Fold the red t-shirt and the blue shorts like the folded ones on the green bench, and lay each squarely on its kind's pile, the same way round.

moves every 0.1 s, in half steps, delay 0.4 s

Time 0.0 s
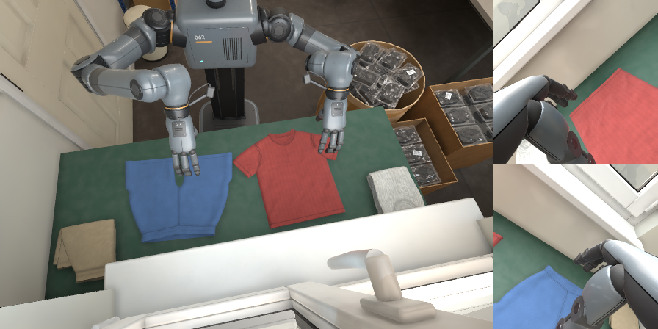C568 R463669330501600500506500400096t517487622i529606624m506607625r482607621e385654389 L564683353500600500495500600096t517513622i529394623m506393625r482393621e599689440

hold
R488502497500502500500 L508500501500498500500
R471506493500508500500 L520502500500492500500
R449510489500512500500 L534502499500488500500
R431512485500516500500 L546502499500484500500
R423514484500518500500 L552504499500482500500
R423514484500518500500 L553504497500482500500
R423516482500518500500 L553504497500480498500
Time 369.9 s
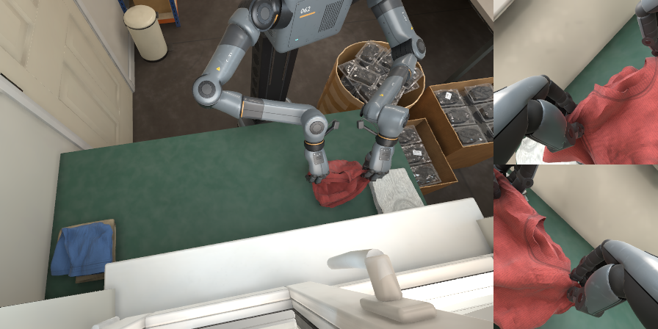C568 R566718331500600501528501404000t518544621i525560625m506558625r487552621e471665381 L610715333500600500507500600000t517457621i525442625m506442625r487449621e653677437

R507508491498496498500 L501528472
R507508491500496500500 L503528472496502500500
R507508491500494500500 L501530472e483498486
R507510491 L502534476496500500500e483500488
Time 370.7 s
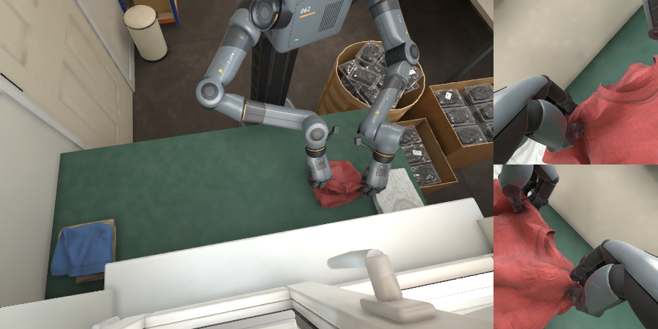C568 R569721327500600500534500406000t518544621i525560625m506558625r487552621e474667380 L611727321501600497509503600000t517456621i525442625m506442625r487449621e644677430

R504506496 L501518490
R502502498500498500500 L500510496498500500500
hold
hold
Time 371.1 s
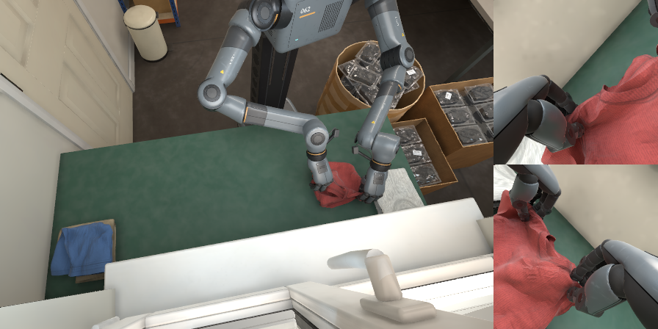C568 R570723325500600500536500407000t518544621i525560625m506558625r487552621e475668379 L611734316501600495510505599000t517456621i525442625m506442625r487449621e639678428

hold
hold
hold
hold
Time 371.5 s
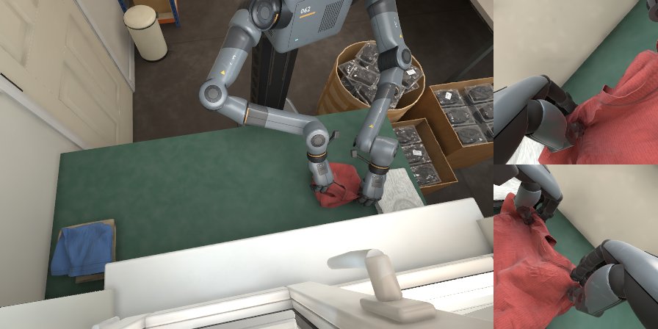C568 R571723325500600500537500407000t518544621i525560625m506558625r487552621e476668379 L611736315501600493510506599000t517456621i525442625m506442625r487449621e639678428

L500502500t503483492i499512495m500505497r499494500
Lt501506500i500496499m500492499r499486501
Lt500523503i501485500m500484500r498482500
Lt500527503i502483500m500484500r498482500
Lt499523502i501486501r499488499
Lt500510500i500495500m500496500
Lt500504500
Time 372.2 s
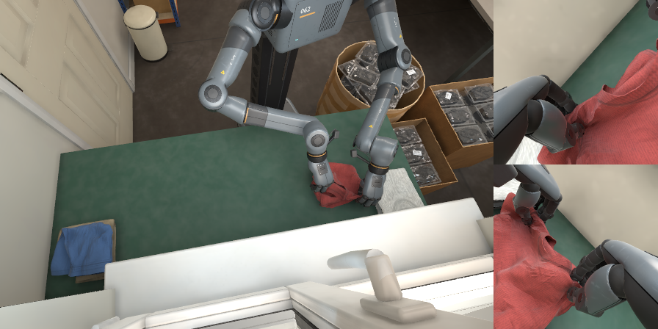C568 R571723325500600500537500407000t518544621i525560625m506558625r487552621e476668379 L611736315501600493510506599009t517462622i525437624m506435624r486437622e638678428

hold
Lt500501500
hold
L500498500
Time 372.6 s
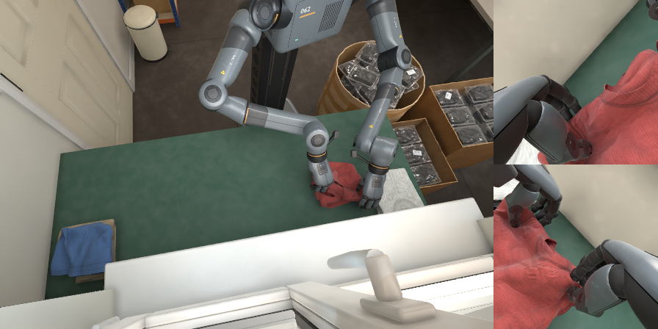C568 R571723325500600500537500407000t518544621i525560625m506558625r487552621e476668379 L611736315501600493510506599042t517483624i526425625m506425624r485425621e638678428

L500498498t499500500
L500498498t500499500
L500498498
L500494498
L500492498t500499500
L502492500
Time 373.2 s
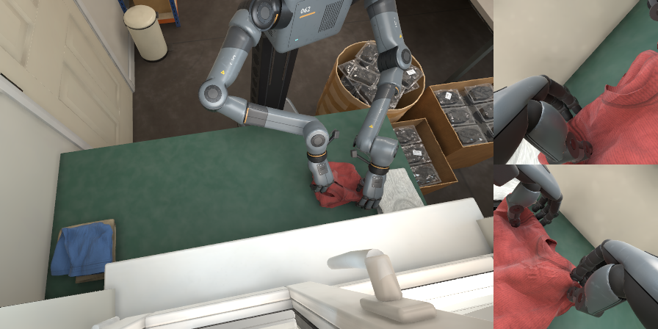C568 R571723325500600500537500407000t518544621i525560625m506558625r487552621e476668379 L611736314501600493510506599042t517483624i526425625m506425624r485425621e638678427

L502488500
L502482500
L502478500
L504470502
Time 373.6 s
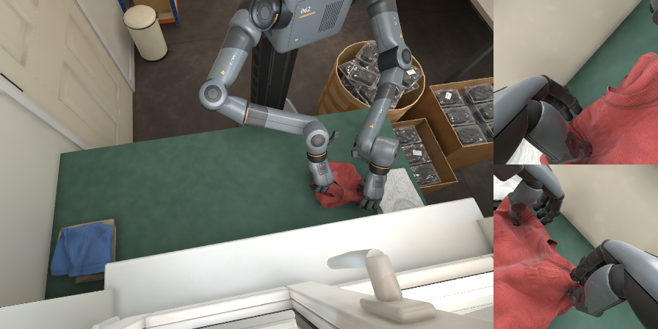C568 R571723325500600500537500407000t518544621i525560625m506558625r487552621e476668379 L611734314501600493510507599041t517482624i526425625m506425624r485425621e638677427

L506460505
L511454507
L515452512
L515454514
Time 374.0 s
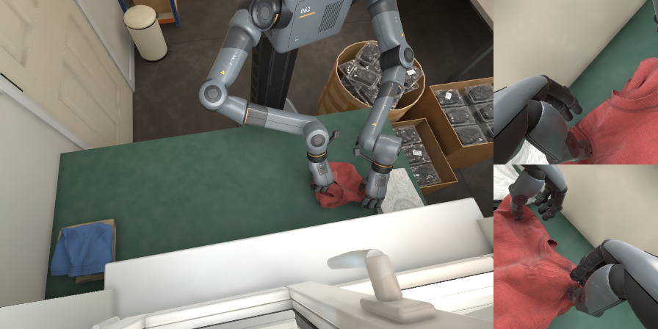C568 R571723325500600500537500407000t518544621i525560625m506558625r487552621e476668379 L612730314501600493510507599041t517482624i526425625m506425624r485425621e640676428

L515460516
L513470513e523488508
L509478511
L503488506
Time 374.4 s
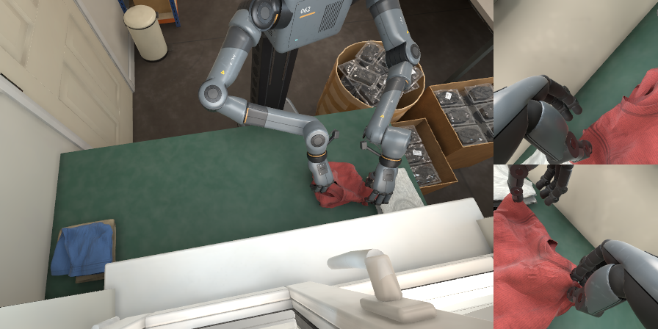C568 R571723325500600500537500407000t518544621i525560625m506558625r487552621e476668379 L615719316501600493510507599041t517482624i526425625m506425624r485425621e646674429

hold
hold
R498486504 L502500504
R495472512 L503498506500502500500
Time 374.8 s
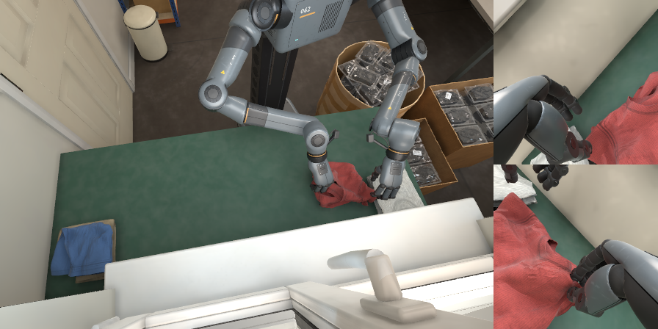C568 R571723325500600500537500407000t518544621i525560625m506558625r487552621e476668379 L617714319501600493510507599041t517482624i526425625m506425624r485425621e650672431

R494462520 L505494511500504500500
R493458527 L507492515500504500500
R491460531 L508494517500504500500
R491466533e480478504 L506496519
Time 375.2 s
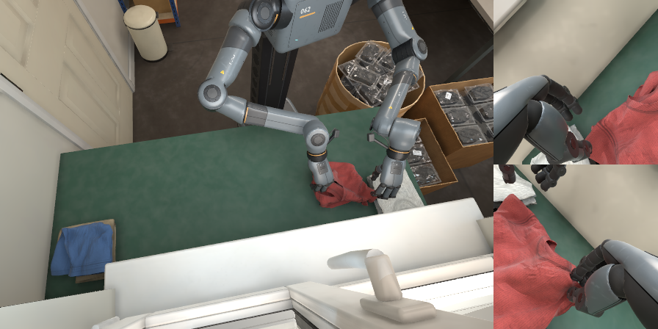C568 R570720326500600500537500407000t518544621i525560625m506558625r487552621e475667379 L617714319501600493511506599041t517482624i526425625m506425624r485425621e650673432

R490476537e479480506 L504496519500502498500
R490480541502500500500 L504496519500504498500
R489484545 L502494518500504500500
R489488549504500500500 L502494520
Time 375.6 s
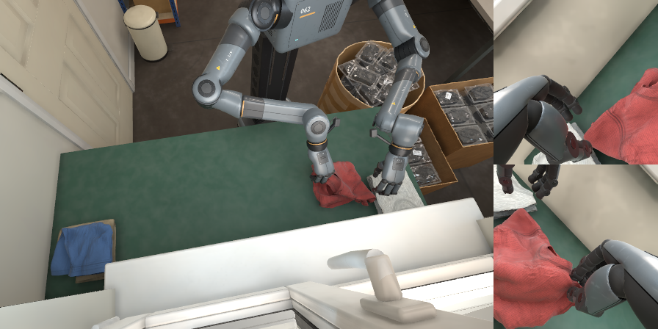C568 R568712333500600500537500407000t518544621i525560625m506558625r487552621e471663380 L618713323501600493514507599041t517482624i526425625m506425624r485425621e653673434

R491490551504500500500 L502496520500504500500
R489494551504500500500m500489495 L504498520
R489500549504500500500 L502498520500504500500
R489506547506500503500 L502500520502504500500
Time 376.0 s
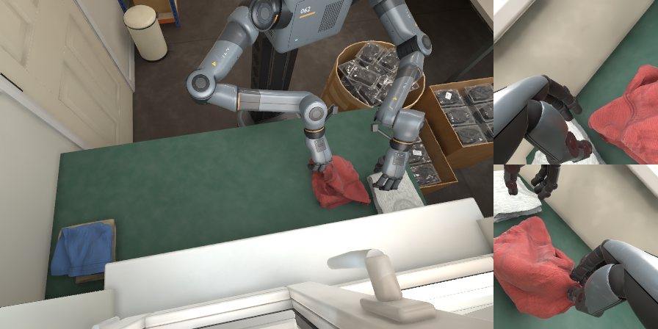C568 R566709342500600501537501407000t518544621i525560625m506558625r487552621e466660382 L619712327501600493516507598041t517482624i526425625m506425624r485425621e656673438

R489514547t504527485 L502502520502504500500
R491518547504500500500 L500500518500504500500
R491522545506498501500 L500498518500504500500
R496522544e496570536 L502500518500504500500
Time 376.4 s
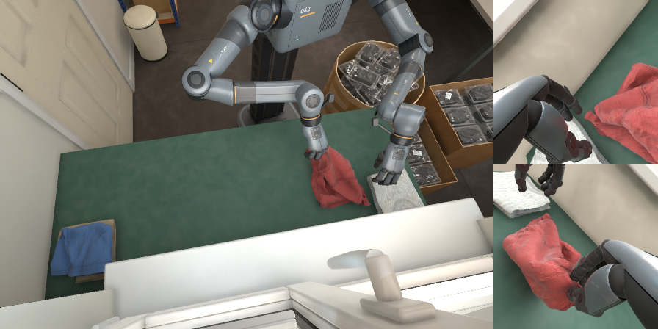C568 R564708354499600504537504407000t518544621i525560625m506558625r487552621e463660385 L620712332501600493519506598041t517482624i526425625m506425624r485425621e659674441

R496524542504498500500e507634573 L500502516500504500500
R490528541504500500500e515642596 L501502514500504500500
R488530539e515606592 L498500516500504500500
R490530537502500500500e509566571 L498502516500504500500
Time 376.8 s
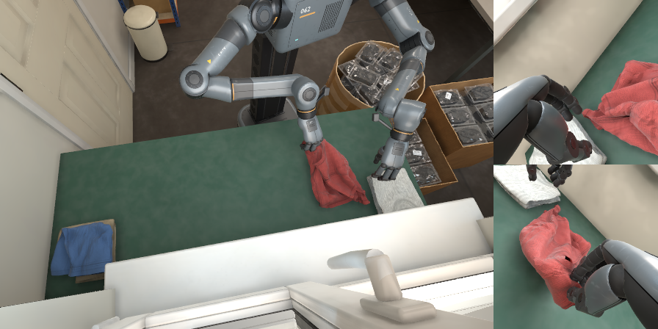C568 R562713364499600507538507408000t518544621i525560625m506558625r487552621e461667389 L620712336501600493522506597041t517482624i526425625m506425624r485425621e661674444

R495528530e501532546 L499502512
R498524520 L501502506500502500500
R499514510 L500502502
hold
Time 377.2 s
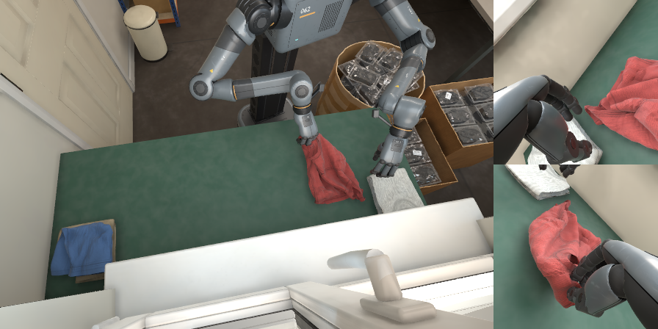C568 R559719372499600510537509408000t518544621i525560625m506558625r487552621e464690408 L620712339501600493525507597041t517482624i526425625m506425624r485425621e663675447

hold
hold
hold
hold
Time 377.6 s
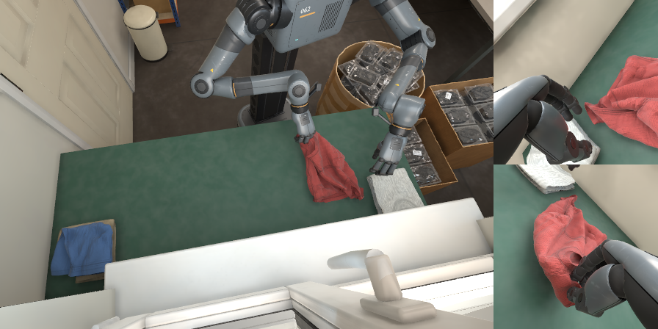C568 R559723375499600510537509408000t518544621i525560625m506558625r487552621e463692411 L620713340501600493526507596041t517482624i526425625m506425624r485425621e664675448

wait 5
L502500500 B500500500
R502500500 L506500501 B499500498
R506500499 L508500501 B498500495
R509500495500498500500 L508498501500498500500 B497500491
R511498493 L512498499 B497500488
R515498493500496500500 L518500498500496498500 B496500486
R519500492500496500500 L526500499 B495500484
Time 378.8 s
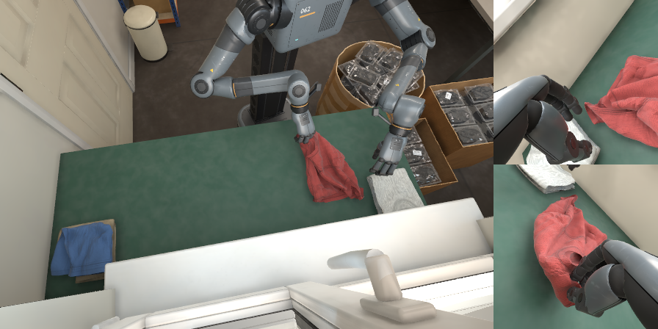C568 R559723375499600510537510408000t518544621i525560625m506558625r487552621e463692412 L620713340501600493526507596041t517482624i526425625m506425624r485425621e663675448

R523500490500494500500 L532500503500494500500 B494500483
R529498491500494500500 L538498506500492500500 B494500482
R531498491500492500500 L540500506500492500500 B493500480
R533500489500492500500 L542500504500494500500 B493500479
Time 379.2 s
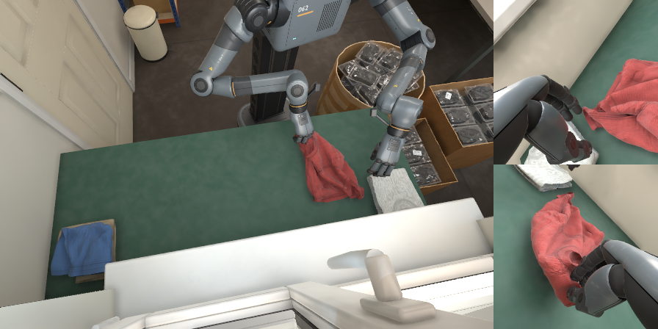C568 R557723374499599510535510407000t518544621i525560625m506558625r487552621e462693415 L617713338501600493528506596041t517482624i526425625m506425624r485425621e662674445

R533500489500492500500 L542500504500494500500 B493500479
R533500489500492500500 L546498507500492500500e518488518 B493500479
R535500489500492500500 L546500507500490500500 B493500478
R535500489500492498500 L544500506500492500500 B494500479
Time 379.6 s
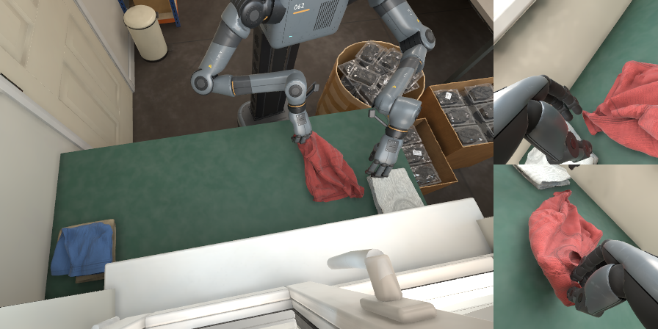C568 R556723374499599510534510407000t518544621i525560625m506558625r487552621e463695418 L615713338501600493529506595041t517482624i526425625m506425624r485425621e661674445

R533500489500492498500 L543500508500492500500 B494500481
R533500491498492500500 L543500508500492500500 B494500483
R531500495498492500500 L539500508500494500500 B495500485
R529498495500494500500 L537498508500494500500 B496500487
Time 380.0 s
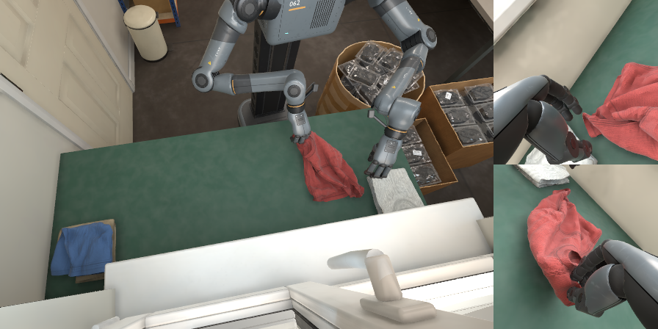C568 R555723374499599510534510406000t518544621i525560625m506558625r487552621e464696422 L614712337501600493529506595041t517482624i526425625m506425624r485425621e661672444

R524498496500494500500 L531498507500494500500 B497500489
R520500498 L525502507502494500500 B498500492
R516500498500496498500 L520502506 B499500495
R512500499 L515500508500498500500
